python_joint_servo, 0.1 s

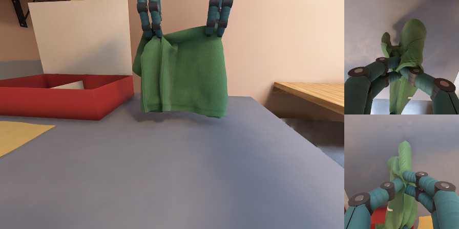R joints 135 40 -94 67 -61 87 53, 573 -27 1018, -1 6 -100, -100 0 1, 0, tips 0 -6 143, 12 9 145, -12 9 145. L joints 133 52 -94 75 -64 87 49, 578 107 1016, 0 -5 -100, 100 0 0, 0, tips 0 6 142, 12 -8 145, -12 -7 144. Torso joints 404. Base. Head 8 22. Camera 191 13 969, 92 13 -37, 14 -99 0
right.servo_j([2.356, 0.703, -1.646, 1.178, -1.064, 1.513, 0.930])
right.gripper.move(0.000)
right.move_thumb(0.000, -0.006, 0.143)
right.move_index(0.012, 0.009, 0.145)
right.move_middle(-0.012, 0.009, 0.145)
left.servo_j([2.322, 0.901, -1.643, 1.310, -1.110, 1.517, 0.862])
left.gripper.move(0.000)
left.move_thumb(0.000, 0.006, 0.142)
left.move_index(0.012, -0.008, 0.145)
left.move_middle(-0.012, -0.007, 0.144)
torso.move(0.404)
base.move(0.000, 0.000, 0.000)
head.move(0.138, 0.384)

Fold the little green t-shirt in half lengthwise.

right.servo_j([2.372, 0.701, -1.638, 1.159, -1.055, 1.540, 0.923])
right.move_thumb(0.000, 0.010, 0.134)
right.move_index(0.012, -0.006, 0.138)
right.move_middle(-0.012, -0.004, 0.139)
left.servo_j([2.338, 0.900, -1.636, 1.290, -1.102, 1.545, 0.855])
left.move_thumb(0.000, -0.009, 0.134)
left.move_index(0.012, 0.005, 0.139)
left.move_middle(-0.012, 0.006, 0.138)
